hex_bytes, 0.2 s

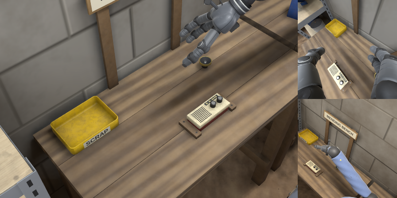R 98 754 840, -71 70 -11, 7 23 97, 134, tips 0 -79 177, 15 77 178, -15 77 178. Base. Camera 1820, -2 76 65, 100 3 0

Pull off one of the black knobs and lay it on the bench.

7B770A86069173795839180082D80880078C80980078C809800800800
